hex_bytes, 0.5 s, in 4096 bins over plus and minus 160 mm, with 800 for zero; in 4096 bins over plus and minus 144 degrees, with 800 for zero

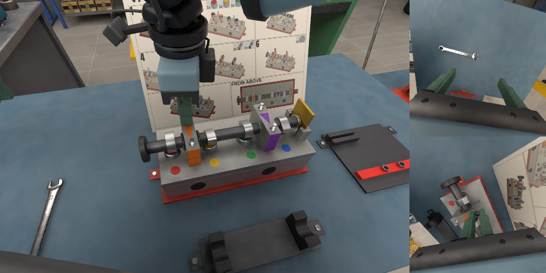R -32 244 246, 0 100 0, -2 0 100, 12. L -303 193 192, -1 100 -1, -22 1 98, 96. Base. Head 8 51. Camera 1231, 0 78 63, 100 0 0

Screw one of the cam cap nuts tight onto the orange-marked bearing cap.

7FF8017FF8038024E7C1080080080080080080021A800800800800800
